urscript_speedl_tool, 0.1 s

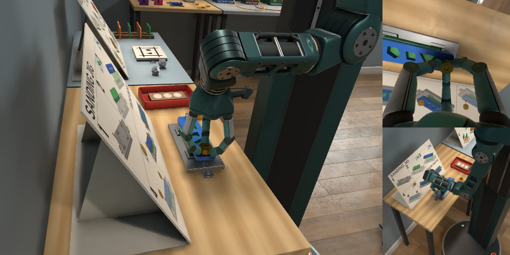R 65 380 558, 0 100 0, -1 0 -100, 22, tips 0 -19 151, 17 10 151, -16 9 150. Base. Camera 432, 5 51 86, 100 -9 0

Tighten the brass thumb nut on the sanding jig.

speedl(in_tool([0.000, 0.000, 0.000, 0.00, 0.00, 0.00]), a=5)
rq_move(218)
set_thumb([0.000, 0.000, 0.000])
set_index([0.021, 0.001, 0.001])
set_middle([-0.012, 0.001, -0.009])
set_base([0.000, 0.000, 0.00])
